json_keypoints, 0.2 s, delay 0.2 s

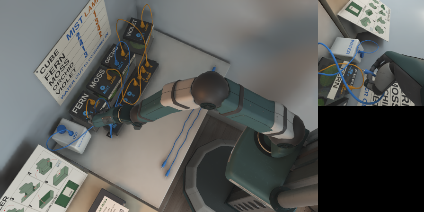R 690 259 220, 75 -23 -62, 38 92 11, 1, tips 19 35 106, 19 56 108, 7 45 63. Base. Camera 253 470 1361, 19 -31 -93, -83 -56 2
{"arm": {"points": [600.2, 286.8, 294.8, 685.7, 249.6, 218.6, 693.7, 268.8, 221.0], "thumb": [18.6, 34.6, 105.7], "index": [18.5, 56.2, 107.6], "middle": [6.6, 44.9, 63.0]}, "base": [0.0, 0.0, 0.000]}

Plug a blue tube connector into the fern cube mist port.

{"arm": {"points": [657.0, 297.4, 258.4, 753.3, 255.6, 199.4, 759.5, 274.6, 199.5], "thumb": [20.0, 47.9, 98.4], "index": [21.4, 42.8, 99.2], "middle": [6.6, 44.8, 62.4]}}
